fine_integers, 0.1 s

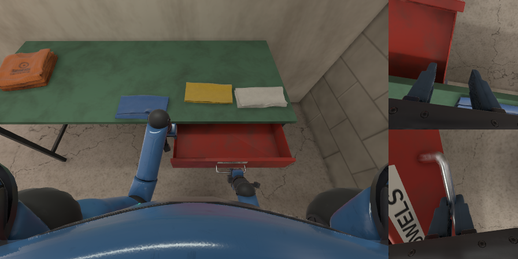R 325 -212 711, 58 0 -82, -82 -1 -58, 12. L 451 124 901, 20 0 -98, -1 100 0, 54. Base. Head 0 60. Camera 97 0 1586, 50 0 -87, 0 -100 0
32539,-21197,71081,-18783,18634,-5946,1185,45082,12422,90078,-93,29358,-18,5402,0,0,0,-9,10509

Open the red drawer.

30797,-21197,70961,-18768,18715,-5866,0,45052,12415,90098,-92,29353,-16,5402,-7,2,0,-14,10507
